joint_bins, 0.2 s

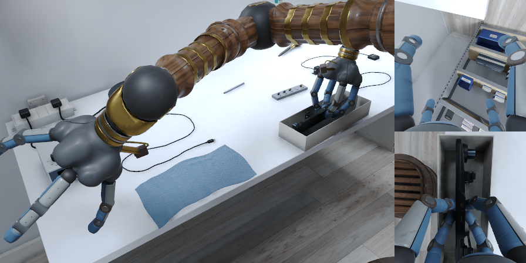R joints 49 51 -92 117 64 -87 105, 546 -31 62, -3 35 -94, 75 -61 -25, 23, tips 0 -22 177, 21 2 178, 2 21 177, -21 -2 177. L joints 0 78 91 123 -33 -75 -78, 451 835 281, 41 65 -64, -47 -46 -76, 195, tips 0 110 179, 110 0 179, 0 -110 179, -110 0 179. Torso joints 302. Camera -112 824 712, 72 -39 -57, -53 -85 -8

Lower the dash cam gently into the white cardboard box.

128 128 128 128 128 128 128 10 128 128 128 128 128 128 128 128 128 128 128 128 128 128 128 128 128 128 128 255 128 128 128 128 128 128 128 128 128 128 128 128 128
